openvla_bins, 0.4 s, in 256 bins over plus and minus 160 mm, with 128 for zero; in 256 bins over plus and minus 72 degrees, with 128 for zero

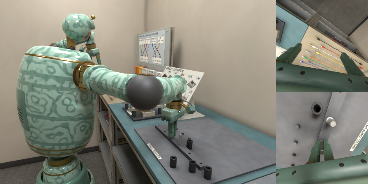R 146 179 741, -1 97 24, -64 18 -75, 11. L -305 -191 1260, 16 92 36, -65 -18 74, 110. Base. Camera 388, 0 -97 -24

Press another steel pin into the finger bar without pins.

127 104 132 128 128 128 0 128 128 128 128 128 128 255 128 128 128
